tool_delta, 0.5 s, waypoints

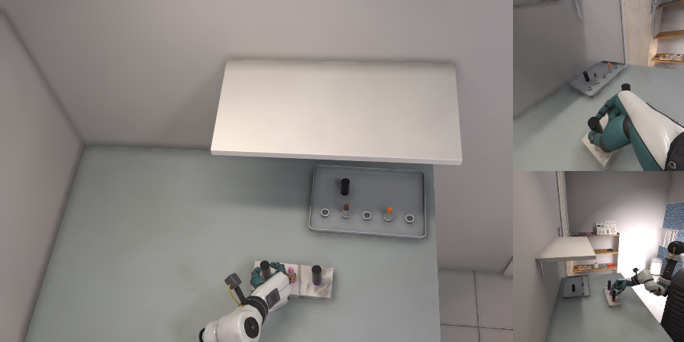R -107 1347 556, -25 64 73, 95 1 31, 13, tips 15 27 124, 15 66 125, 7 45 62, -10 43 56, -22 41 51. Base. Camera 1438, -8 85 52, 100 10 0

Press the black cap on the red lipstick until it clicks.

R500500500500500500508t500494500i500507500m499499511r500498508l500498505 B500500500
